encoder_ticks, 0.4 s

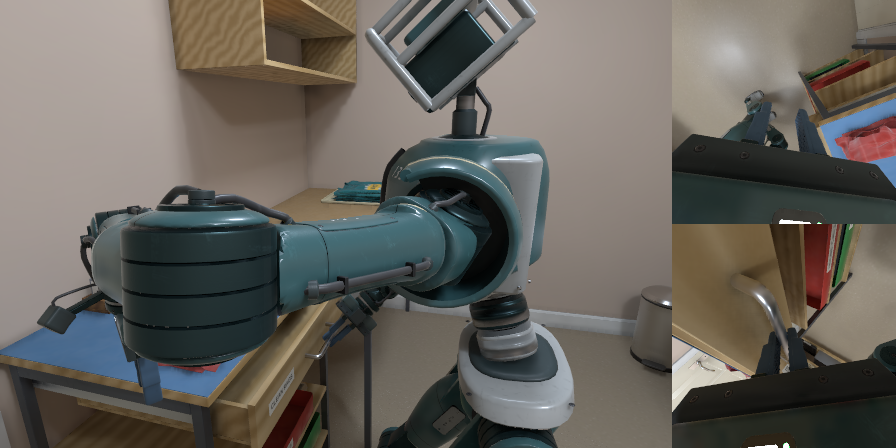R joints -27 49 -20 115 -144 17 107, 337 -215 714, 64 47 -61, -69 0 -73, 12. L joints 117 68 -121 112 98 -81 -88, 412 327 954, 0 -1 -100, 77 -64 1, 34. Torso joints 380. Base. Camera 32 705 1303, 28 -92 -27, -96 -29 -2
1737,2609,1818,3360,414,2238,3264,12,3377,2817,674,3321,3157,1130,1042,34,380,0,0,2048

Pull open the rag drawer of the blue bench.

1646,2592,1868,3392,438,2233,3201,0,3377,2818,673,3324,3156,1130,1044,34,381,0,0,2048
